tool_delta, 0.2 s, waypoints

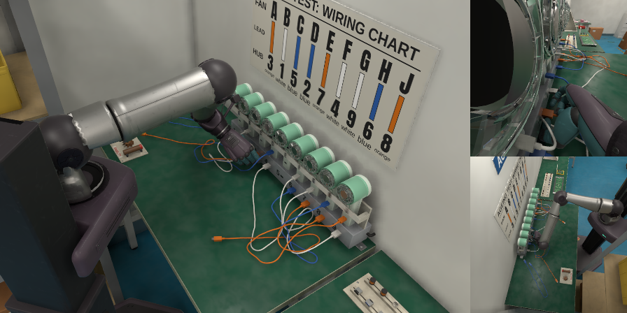R 80 879 1012, 53 80 29, 47 0 -88, 14, tips 17 27 106, 17 68 107, 6 44 73, -10 40 65, -22 39 57. Base. Camera 901, 1 66 75, 100 -1 0

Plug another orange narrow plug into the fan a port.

R500500500500500500505t500495501i499501501m500500501r500500501l500500502 B500500500
